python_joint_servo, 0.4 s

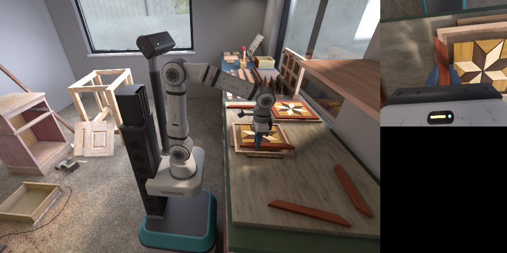R joints 4 -4 115 0 68 -4, 429 -26 97, 0 -1 -100, -1 100 -1, 26. Torso joints 248. Base. Camera 247 -730 630, -15 83 -54, 99 14 -5
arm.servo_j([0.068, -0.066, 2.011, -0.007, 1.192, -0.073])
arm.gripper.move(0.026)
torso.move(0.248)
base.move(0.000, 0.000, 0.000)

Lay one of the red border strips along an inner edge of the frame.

arm.servo_j([0.039, -0.073, 2.029, -0.001, 1.182, -0.045])
arm.gripper.move(0.000)
